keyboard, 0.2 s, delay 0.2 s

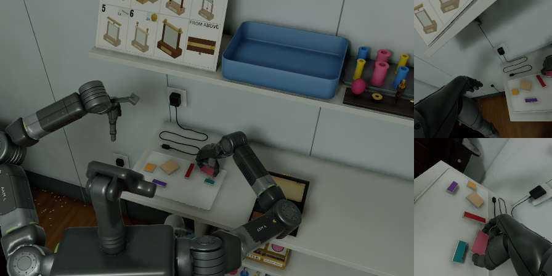R -6 1236 1132, 0 100 1, -78 -1 63, 34, tips 15 12 124, 15 79 125, 6 44 67, -10 40 59, -21 40 54. L -297 932 1047, 0 100 0, 4 0 -100, 96, tips 15 12 123, 21 -106 124, 4 -106 125, -13 -107 122, -28 -104 102. Camera 1255, 0 69 73, 100 1 0

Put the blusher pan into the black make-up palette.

R> d16 r14 s22 q2 x15 middle 0 0 -2 little 0 1 -1
